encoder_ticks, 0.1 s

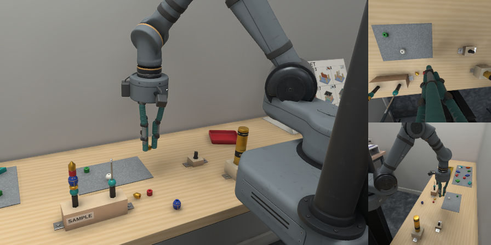R joints 2 -46 30 112 -11 44 -8, 464 235 984, 0 0 -100, 65 -76 0, 17. Torso joints 832. Camera -275 536 1393, 80 -45 -39, -47 -88 6
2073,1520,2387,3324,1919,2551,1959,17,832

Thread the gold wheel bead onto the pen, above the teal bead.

2020,1512,2352,3300,1902,2622,1998,13,832
